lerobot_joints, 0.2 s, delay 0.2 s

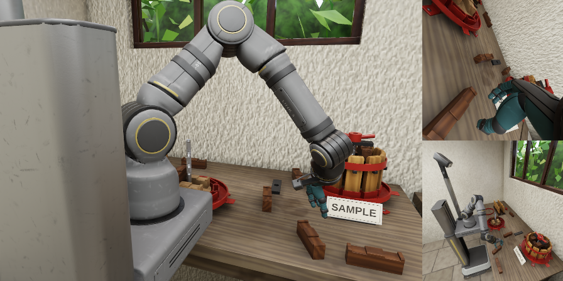R joints 37 38 -34 115 84 54 -155, 311 -334 99, 8 -24 -97, 94 35 -1, 43, tips 12 11 104, 20 67 105, 5 67 105. Torso joints 582. Base. Camera -389 -309 444, 90 34 -26, 36 -93 0
{"j1.pos": 37.2, "j2.pos": 37.6, "j3.pos": -33.8, "j4.pos": 114.6, "j5.pos": 84.0, "j6.pos": 54.4, "j7.pos": -154.9, "grip.pos": 53, "thumb_x.pos": 12.4, "thumb_y.pos": 11.4, "thumb_z.pos": 104.3, "index_x.pos": 20.0, "index_y.pos": 66.8, "index_z.pos": 105.3, "middle_x.pos": 5.0, "middle_y.pos": 67.0, "middle_z.pos": 105.5, "t1.pos": 581.6, "forward.pos": 0.0, "left.pos": 0.0, "turn_left.pos": 0.0}

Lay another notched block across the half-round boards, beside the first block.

{"j1.pos": 46.8, "j2.pos": 47.1, "j3.pos": -32.7, "j4.pos": 107.8, "j5.pos": 103.4, "j6.pos": 49.4, "j7.pos": -165.0, "grip.pos": 53, "thumb_x.pos": 12.6, "thumb_y.pos": 10.9, "thumb_z.pos": 104.2, "index_x.pos": 20.0, "index_y.pos": 66.1, "index_z.pos": 105.3, "middle_x.pos": 5.0, "middle_y.pos": 66.2, "middle_z.pos": 104.7, "t1.pos": 581.3, "forward.pos": 0.0, "left.pos": 0.0, "turn_left.pos": 0.0}
